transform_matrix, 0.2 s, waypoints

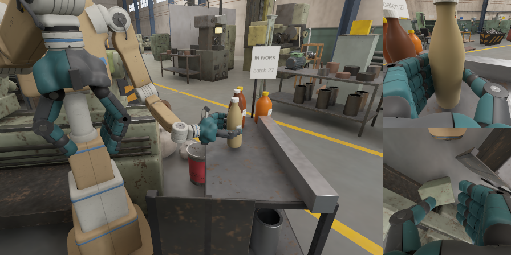R 649 4 340, 0 0 -100, 0 100 0, 50, tips 0 -40 180, 43 36 183, 14 36 183, -14 36 183, -43 36 183. L 416 620 121, 19 98 -9, 98 -19 0, 63, tips 0 46 180, 43 -43 183, 14 -43 183, -14 -43 183, -43 -43 183. Camera 1091 -8 539, -78 47 -42, 52 85 -2
right matrix: -1.000 0.002 -0.003 0.649 0.002 1.000 -0.002 0.004 0.003 -0.002 -1.000 0.340; gripper: 0.050; thumb: 0.000 -0.040 0.180; index: 0.043 0.036 0.183; middle: 0.014 0.036 0.183; ring: -0.014 0.036 0.183; little: -0.043 0.036 0.183
left matrix: 0.021 0.982 0.187 0.416 0.092 -0.188 0.978 0.620 0.996 -0.003 -0.094 0.121; gripper: 0.063; thumb: 0.000 0.046 0.180; index: 0.043 -0.043 0.183; middle: 0.014 -0.043 0.183; ring: -0.014 -0.043 0.183; little: -0.043 -0.043 0.183

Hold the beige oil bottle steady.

right matrix: -1.000 0.002 -0.003 0.648 0.002 1.000 -0.003 0.005 0.003 -0.003 -1.000 0.340
left matrix: 0.036 0.944 0.329 0.442 0.054 -0.331 0.942 0.588 0.998 -0.016 -0.063 0.121; gripper: 0.049; thumb: 0.000 0.026 0.176; index: 0.043 -0.034 0.182; middle: 0.014 -0.034 0.183; ring: -0.014 -0.034 0.183; little: -0.043 -0.034 0.182
